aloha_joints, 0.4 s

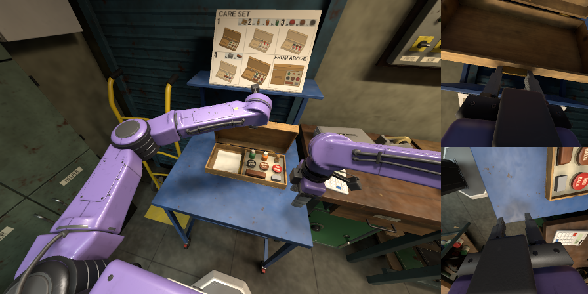R joints 145 36 43 119 -32 -78 -12, 422 -151 967, 0 0 -100, 100 1 0, 44. L joints 100 19 91 82 -102 -89 -85, 684 29 1062, 78 1 -63, -2 100 0, 50. Torso joints 691. Base. Camera 130 22 1411, 69 20 -69, 27 -96 0
[1.749, 0.327, 1.589, 1.431, -1.775, -1.546, -1.482, 0.53, 2.533, 0.622, 0.743, 2.074, -0.561, -1.358, -0.213, 0.47, 0.691, 0.000, 0.000, 0.000]

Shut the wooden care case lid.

[1.749, 0.416, 1.545, 1.683, -1.865, -1.611, -1.286, 0.42, 2.532, 0.622, 0.742, 2.076, -0.564, -1.356, -0.212, 0.47, 0.691, 0.000, 0.000, 0.000]
